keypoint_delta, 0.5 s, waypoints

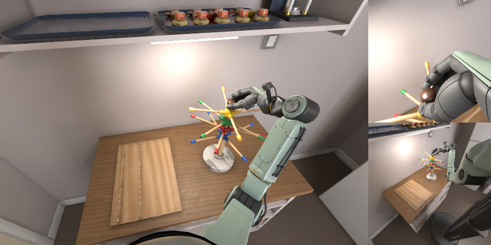R 202 408 556, -74 59 33, 41 0 91, 25, tips 20 34 148, 31 77 150, 8 79 149, -14 52 68. Base. Head -11 43. Camera 821, 0 68 73, 100 0 0

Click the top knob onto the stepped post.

R500509501506501511494501485t502520494i498488497m500492497r500500500 B500500500 E502502
